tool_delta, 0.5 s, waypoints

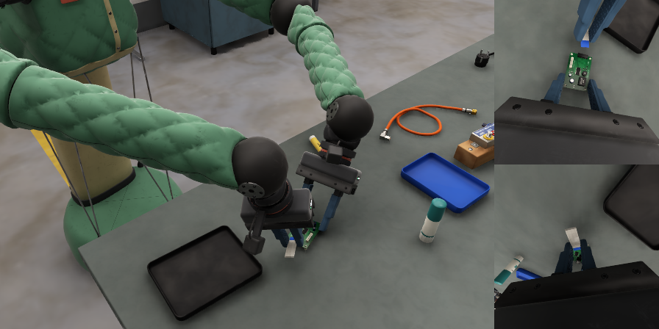R 67 593 493, 29 94 15, -95 26 19, 16. L 112 619 563, -35 76 -54, -84 0 55, 44. Camera 637, -1 65 76, 100 2 0

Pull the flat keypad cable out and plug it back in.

R490491496507525466496 L499500502500500500490
